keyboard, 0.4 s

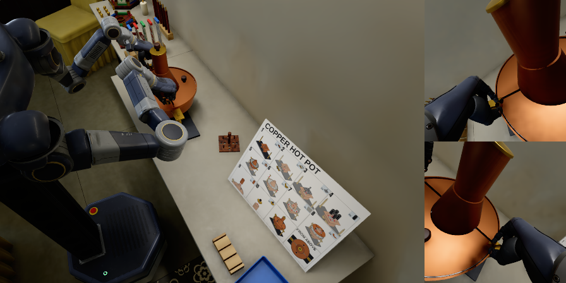R -186 766 812, 0 100 0, 85 0 53, 2, tips 15 35 124, 16 60 125, 6 44 64, -10 41 57, -22 41 52. L -286 766 1041, 0 100 0, -86 0 -51, 3, tips 15 -32 124, 16 -57 125, 6 -44 65, -10 -41 57, -21 -40 52. Base. Camera 1741, 0 79 62, 100 1 0

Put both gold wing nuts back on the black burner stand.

R> d35 s33 e7 x2 middle 0 1 -1 ring 0 1 -1 little 0 1 -1 L> a2 r1 w47 e5 x3 middle 0 -1 -2 ring -1 -1 -1
